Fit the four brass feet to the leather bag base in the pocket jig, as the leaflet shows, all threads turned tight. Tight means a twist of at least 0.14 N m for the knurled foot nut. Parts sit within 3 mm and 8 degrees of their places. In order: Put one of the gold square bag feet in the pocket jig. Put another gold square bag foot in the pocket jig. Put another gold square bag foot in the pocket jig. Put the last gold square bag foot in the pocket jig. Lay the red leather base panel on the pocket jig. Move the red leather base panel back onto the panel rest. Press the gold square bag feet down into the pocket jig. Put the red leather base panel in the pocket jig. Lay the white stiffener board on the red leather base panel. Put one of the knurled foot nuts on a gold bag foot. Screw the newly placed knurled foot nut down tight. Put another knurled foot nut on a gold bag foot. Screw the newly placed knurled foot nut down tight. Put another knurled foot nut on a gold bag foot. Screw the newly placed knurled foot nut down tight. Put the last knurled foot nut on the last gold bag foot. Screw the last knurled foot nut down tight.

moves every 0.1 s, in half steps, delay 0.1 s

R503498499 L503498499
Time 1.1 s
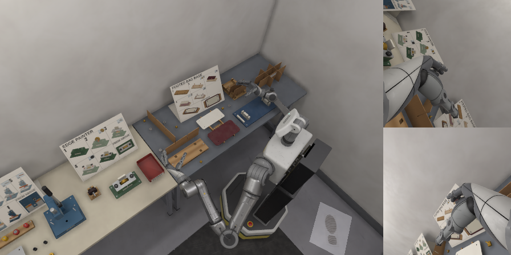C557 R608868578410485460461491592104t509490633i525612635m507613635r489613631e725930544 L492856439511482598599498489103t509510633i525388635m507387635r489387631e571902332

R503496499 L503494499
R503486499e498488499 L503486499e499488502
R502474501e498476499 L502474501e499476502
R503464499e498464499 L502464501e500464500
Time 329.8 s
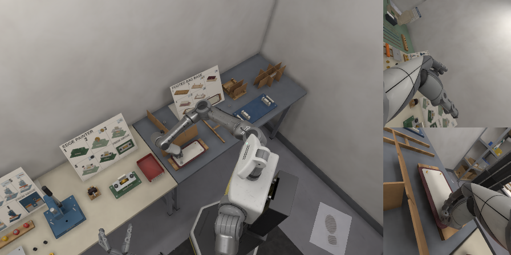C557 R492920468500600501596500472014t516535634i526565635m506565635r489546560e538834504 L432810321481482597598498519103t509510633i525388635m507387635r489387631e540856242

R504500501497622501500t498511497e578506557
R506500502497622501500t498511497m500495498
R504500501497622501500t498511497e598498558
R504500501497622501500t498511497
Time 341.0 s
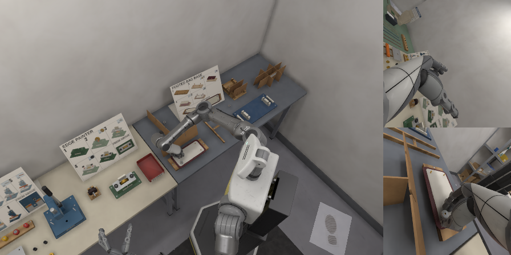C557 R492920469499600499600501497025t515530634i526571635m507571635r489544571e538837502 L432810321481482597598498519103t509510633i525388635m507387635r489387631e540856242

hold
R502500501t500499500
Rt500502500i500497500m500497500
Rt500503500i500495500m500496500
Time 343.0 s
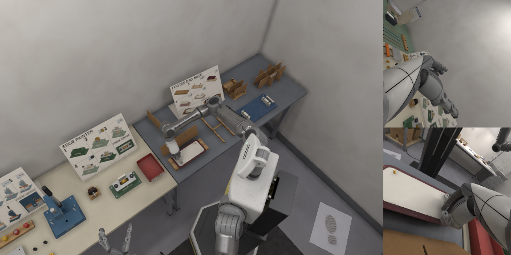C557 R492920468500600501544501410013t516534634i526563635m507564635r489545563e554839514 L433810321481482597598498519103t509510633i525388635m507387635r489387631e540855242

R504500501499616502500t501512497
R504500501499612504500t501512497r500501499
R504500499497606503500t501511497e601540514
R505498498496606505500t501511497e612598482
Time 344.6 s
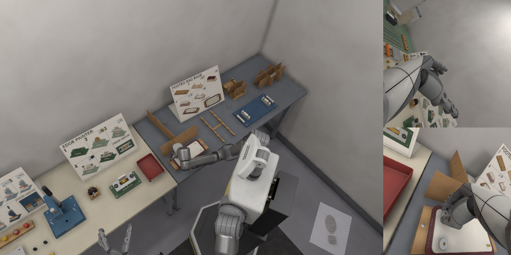C557 R492920468499600499467501594013t516535634i526563635m507564635r489546560e583897464 L432810321481482597598498519103t509510633i525388635m507387635r489387631e540856243

Rt501510497i499495498m499496499
Rt501510497
Rt500506499i499496499m500498499
R500498500500504500500t500501500i500499500m501499500
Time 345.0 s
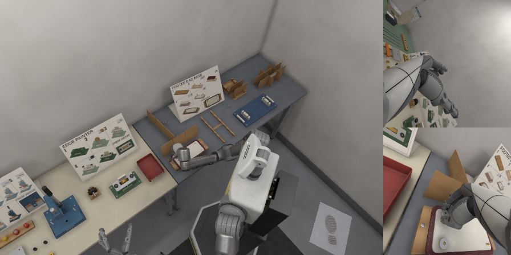C557 R492920468500600500468500595013t516535634i526564635m506565635r489546560e582897463 L433810321481482597598498519103t509510633i525388635m507387635r489387631e540856243

R502498501500488500500t500499500i499500500m501500499
R502498501500442500500t500499500m500500499e538484566
R501498503500400500500t500499500i500501500m500501500
R503498503499382502500t500499500i500501500m500501500e569444635
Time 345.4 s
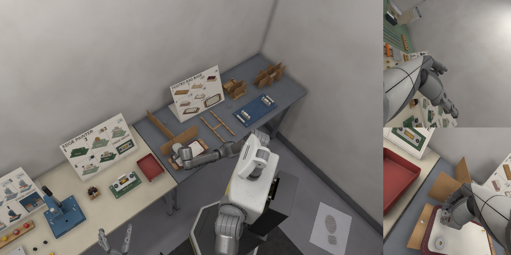C557 R492920468500600500452500588016t516533634i526565636m507565634r489546560e585896468 L432810320481482597598498519103t509510633i525388635m507387635r489387631e540856243

R504498501497378501500t499496500i500504500m500504500
R504498501497376501500t499496499
R504496501497378501500t500498500
R504496501496378501500t500501500i500503500r500498504
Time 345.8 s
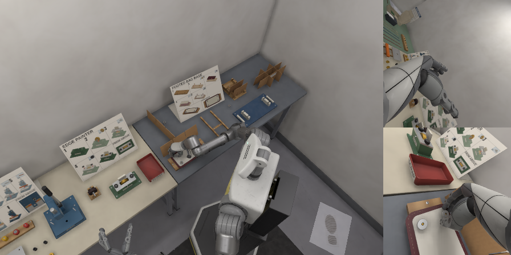C557 R492920468501600502400501508024t515529634i526569636m507570635r489546560e597881496 L433809321481482597598498519103t509510633i525388635m507387635r489387631e540855243

R503496503496380501500m500501500r500499506
R502496505496388501500t500501500r500499506
R502496507496394501500r500499504
R502496507496394499500i500501500r500499502e405416522
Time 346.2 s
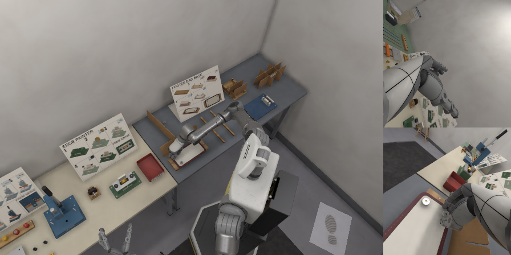C557 R492920468500600502428501430024t515530634i526571635m507571635r489545567e589854518 L433810321481483597598498519103t509510633i525388635m507387635r489387631e540856243

R501496503497392497500
R503494499497386497500
R501494498497382497500
R501496498499378497500r500500502
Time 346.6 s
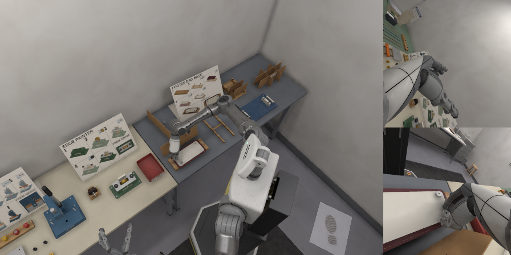C557 R492920469499600501489501401025t515530634i526571635m507571635r489544568e570842520 L432810321481483597598498519103t509510633i525388635m507387635r489387631e540856243

R501496498501378498500
R500496500501378498500r500500503e399490439
R500496500503378499500
R500498500503378499500
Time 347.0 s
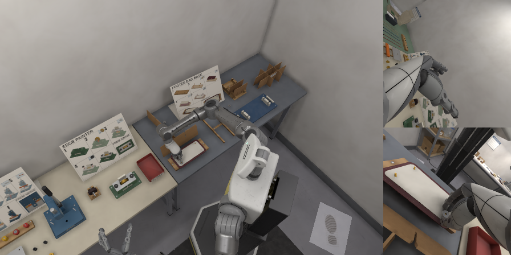C557 R492920469498600499578501437025t515530634i526571635m507571635r489544570e550841510 L432810321481482597598498519103t509510633i525388635m507387635r489387631e540856243

R500498500503382499500e430470452
R502496501503418497500e447460469
R502496501504466499500
hold
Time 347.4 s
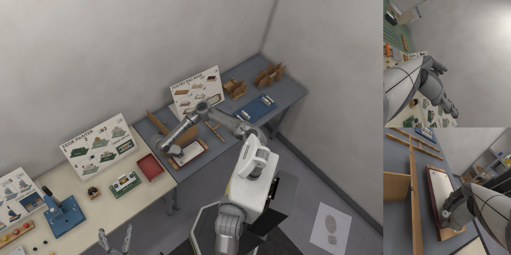C557 R492920468499600499600501499025t515530634i526571635m507571635r489544571e537836502 L432810321481482597598498519103t509510633i525388635m507387635r489387631e540855243

R501498503
Rm500500501
hold
Rt500503500i500497500m500498500
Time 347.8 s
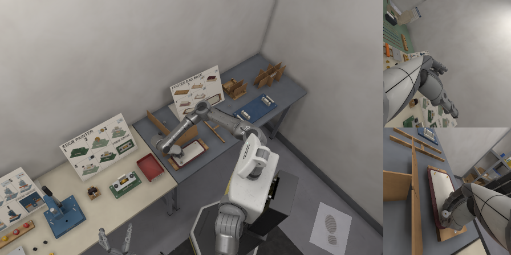C557 R492920469499600500600501502025t515530634i526571635m507571635r489544571e536835502 L433810321481482597598498519103t509510633i525388635m507387635r489387631e540855243

Rt501505500i500495500m500495500
Ri500495500m500494500
Rt500502500i500495500m500495500
Rt500499500i500495500m500494500
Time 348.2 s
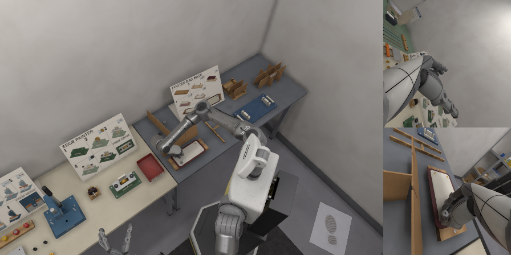C557 R492920468499600500600501502017t516533635i526567636m507566636r489544571e536835502 L432810321481482597598498519103t509510633i525388635m507387635r489387631e540855242

Ri500497500m500499500
Rt501506498i499499499m500498498
Rt501512497i499498499m499497498r500500497
Rt502514496i499496498m499495497
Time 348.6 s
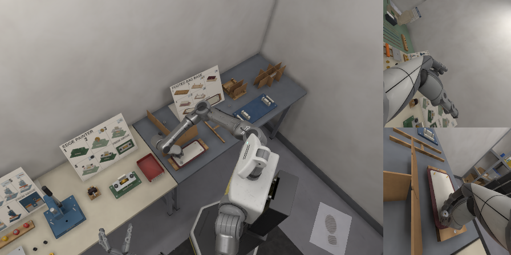C557 R492920468499600500600501502016t516533634i526565636m507565635r489544571e536835502 L433810321481482597598498519103t509510633i525388635m507387635r489387631e540855242

Rt501512497i499494498r500500497
R504498501500518500500t501511497m500494498r500500497
R504498501500562500500t501511497r500500497
R504498501498602499500t501511497m500495498r500500497e537508532
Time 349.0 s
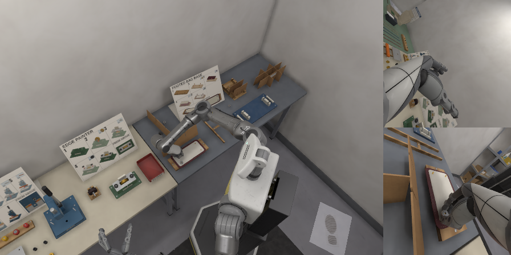C557 R492920468500600500600501491014t516535634i525565635m506564635r489544567e536835502 L432810321481482597598498519103t509510633i525388635m507387635r489387631e540855242

R504498501497616501500t501511497r500501497
R504498501497620501500t501511497r500501497
R504498501497622501500t500511497r500501497e584506557
R504498501497620501500t500511497
